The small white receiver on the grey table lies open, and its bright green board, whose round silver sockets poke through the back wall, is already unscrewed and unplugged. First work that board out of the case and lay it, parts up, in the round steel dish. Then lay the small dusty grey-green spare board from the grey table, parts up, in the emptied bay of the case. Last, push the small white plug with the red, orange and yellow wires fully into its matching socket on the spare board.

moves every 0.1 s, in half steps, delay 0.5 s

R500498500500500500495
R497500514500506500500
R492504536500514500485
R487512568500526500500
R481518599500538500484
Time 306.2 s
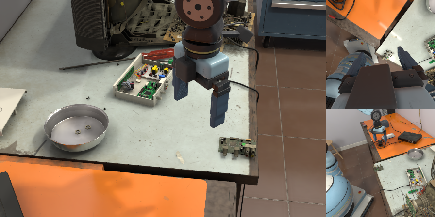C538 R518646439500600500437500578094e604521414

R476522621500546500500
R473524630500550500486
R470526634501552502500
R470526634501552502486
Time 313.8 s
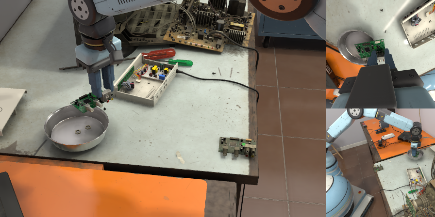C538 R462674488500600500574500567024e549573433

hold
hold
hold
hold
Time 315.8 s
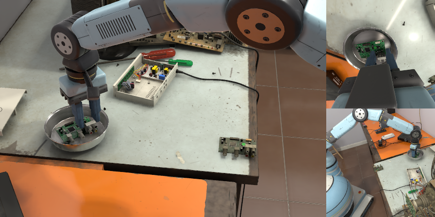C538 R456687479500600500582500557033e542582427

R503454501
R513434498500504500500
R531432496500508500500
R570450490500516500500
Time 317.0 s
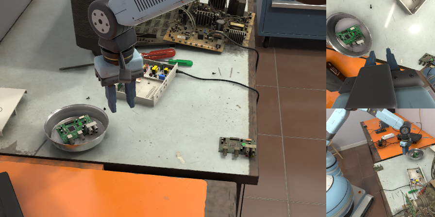C538 R480673476500600500592500540033e555560420

R631498481500528500500
R632498483500530500500
R627500482499528498500
R607512485499524498500
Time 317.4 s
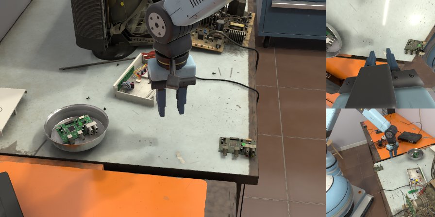C538 R508673472499600500598501520033e568544414

R579524489501518497500
R543534496501510497500
R513534498
R502524499
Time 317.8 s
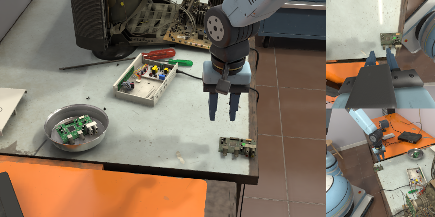C538 R536673468499600500600501498033e582532411

R500510500
hold
hold
hold
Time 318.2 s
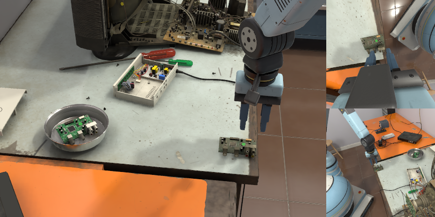C538 R550679466500600500599500487033e587529412

hold
hold
hold
hold
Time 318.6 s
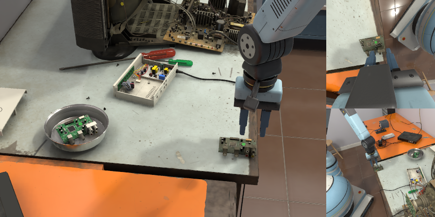C538 R550682466500600500599500487033e585531413

R500512500
R502528499
R503534501
R503530501
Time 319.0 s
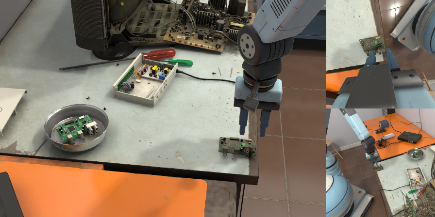C538 R550682466500600500599500487033e585531413

R501526502
R500524500
hold
R500502500
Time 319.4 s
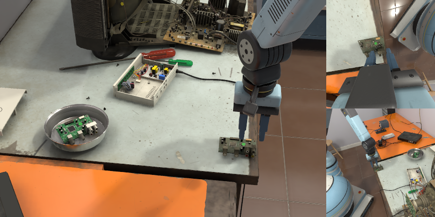C538 R550686465500600500599500487033e583533415

hold
hold
R501498502500500500467
hold
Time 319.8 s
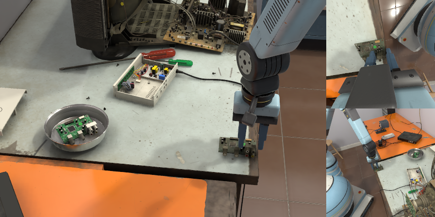C538 R550692466500600500599500487033e579536418

hold
hold
hold
hold
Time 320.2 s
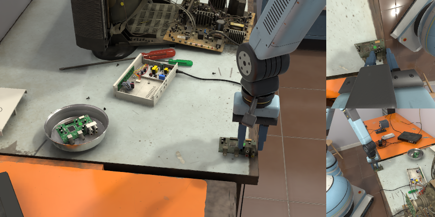C538 R550692465500600500599500487033e578536418

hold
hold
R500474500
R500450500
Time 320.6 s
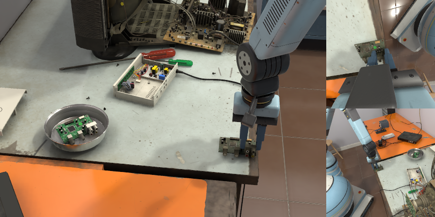C538 R550692466500600500599500487024e578536418

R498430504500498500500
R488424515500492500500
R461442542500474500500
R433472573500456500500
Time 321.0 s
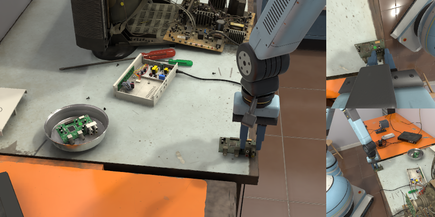C538 R550692466500600500599500487024e578536418

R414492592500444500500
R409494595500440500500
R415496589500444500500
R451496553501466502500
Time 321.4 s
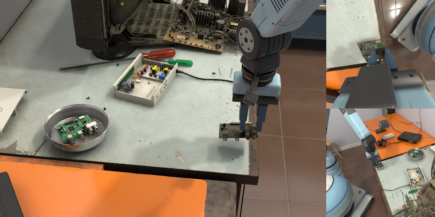C538 R548677468500600500600500492026e586530413

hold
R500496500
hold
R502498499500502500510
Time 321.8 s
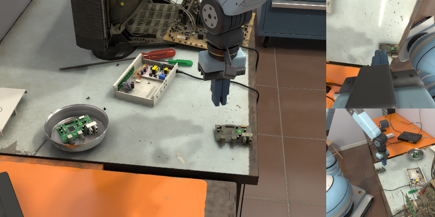C538 R530675487501600500595499533001e579537423

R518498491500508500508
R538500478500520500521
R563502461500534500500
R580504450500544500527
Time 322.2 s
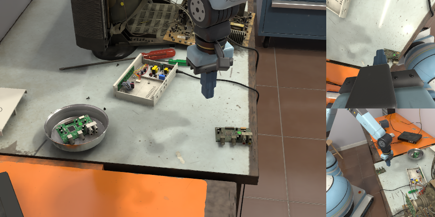C538 R526675491500600500591500542000e576540428

R584508450500546500500
R576514455500542500500
R550524470500526500500
R520530487500510500500
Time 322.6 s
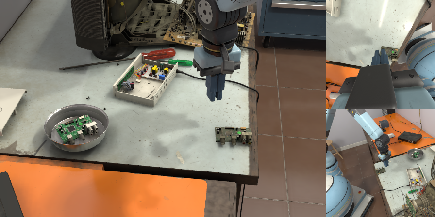C538 R531675488500600500595500532008e578538426

R504524499499502498500
R501510502
R500502500
hold
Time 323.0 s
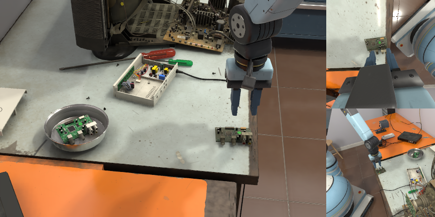C538 R548678478500600501600500501033e584532419

hold
hold
hold
hold
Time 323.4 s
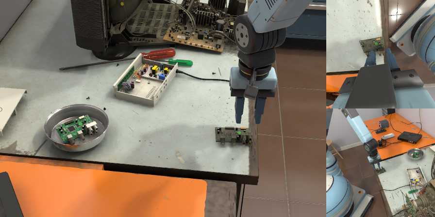C538 R549683477500600500600500499033e582534421

hold
R502510499500502500500
R502522496
R502530496500502500500
R502528499
R500524500
R500520500
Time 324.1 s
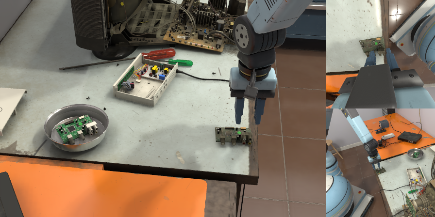C538 R549683477500600500600500499033e582534421

R500510500
hold
hold
hold
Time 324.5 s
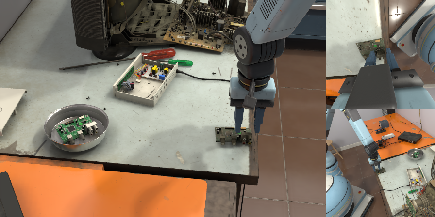C538 R549689476500600500600500498033e579537423

R501498502500500500467
hold
hold
hold
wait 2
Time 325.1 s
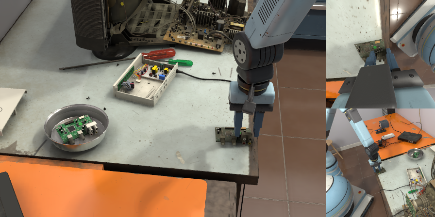C538 R549692476500600500600500498033e577538425

hold
hold
R500478500
R500456500
R498432501
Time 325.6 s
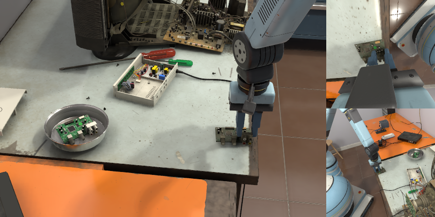C538 R549692476500600500600500498024e577539425

R491426508500494500500
R466442532500478500500
R437468558500460500500
R417486573499450498500
R408490582498444501500
R403496585499442503500
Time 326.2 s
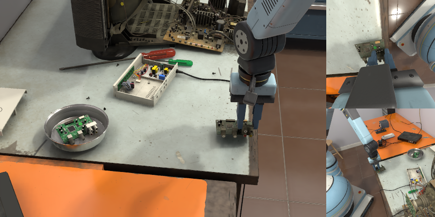C538 R549684477500600500600500498024e582534421

R405496586501440502500
R404498584501440502500
R405500586501442502500
R404502587501442502500
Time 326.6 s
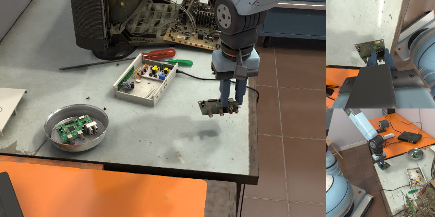C538 R537675487501600500597499523024e580536424

R406504583501442502500
R418506572501448502500
R433512558501460502500
R460522533499476503500
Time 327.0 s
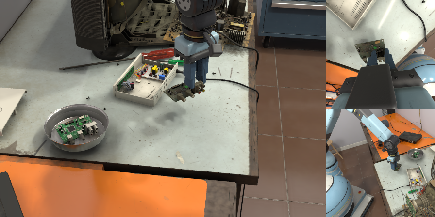C538 R516675505500600500578500563024e572547438

R486528512
R499518503
R500508500
R500500500
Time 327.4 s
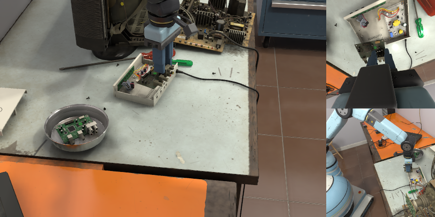C538 R497676522500600500546500589024e565563453

hold
hold
hold
hold
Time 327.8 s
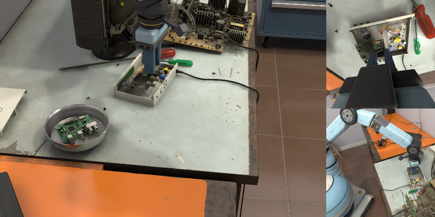C538 R492681526499600500536500593024e562570458

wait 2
R501512502
R501528502
R500534500
R500528500
R500520500
R500508500
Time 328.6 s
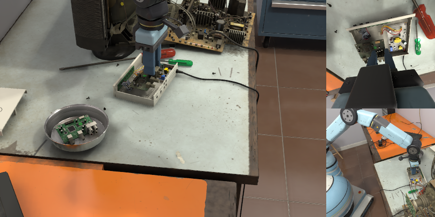C538 R492681526499600500536500593024e562570458

R502500499
R504498499
R508496497
R509496496
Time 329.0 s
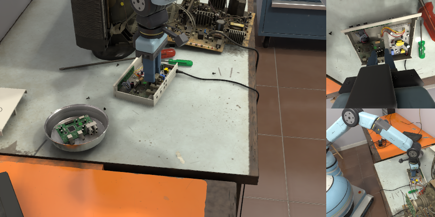C538 R492688526499600500536500593024e560574459

R511496495
R512498497499500498500
R512498497
R509498496
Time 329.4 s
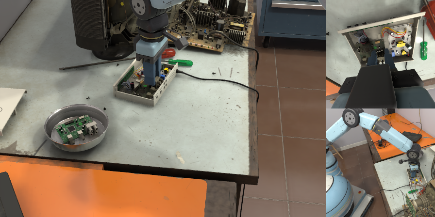C538 R492690526499600500536500593024e560574459

R506496498
R504498499
hold
hold
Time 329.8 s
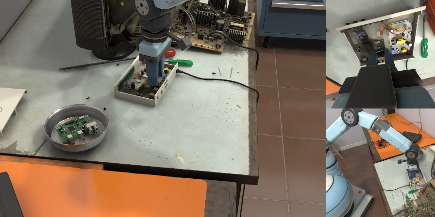C538 R494689526500600500536500593024e561572458

hold
hold
hold
R500496500500496500500
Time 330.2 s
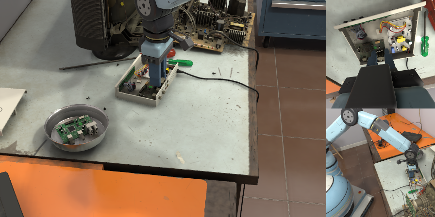C538 R496690525500600500536500593024e562572458

R498496501502494499500
R500496500
R502498499500498500500
R504496499
R504498499
R504498499
R504498499
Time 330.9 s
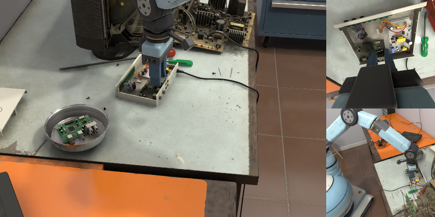C538 R496689525500600500534500594024e562572458

hold
hold
hold
hold
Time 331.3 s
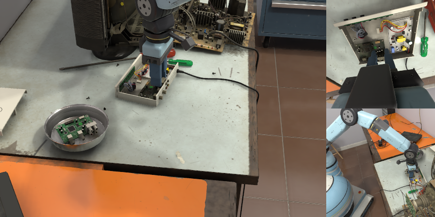C538 R496689525500600500533500594024e562571458

hold
hold
R500498500500500500510
R500498500500500500508
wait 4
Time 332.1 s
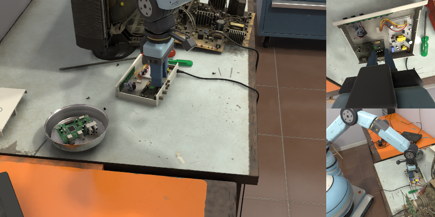C538 R496690525500600500533500594024e562571458

R503480501
R500464500500498500500
R496464501500488500500
R491478501500474500496
R486488504500452500500
R479496504500434500494
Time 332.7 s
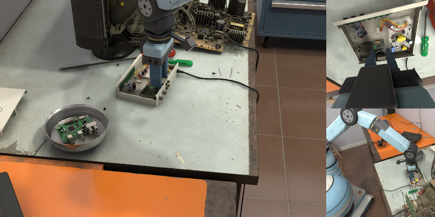C538 R496690525500600500533500594032e562571458

R474502505500424500500
R474500505500420500497
R474500505500418500500
R474498505498420501500
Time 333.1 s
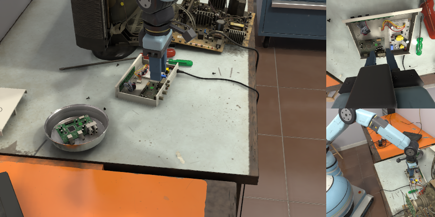C538 R496684525500600500524500597032e564568458

R473500506498420501500
R474502505500420500495
R476500504501426502500
R479500504501438502500
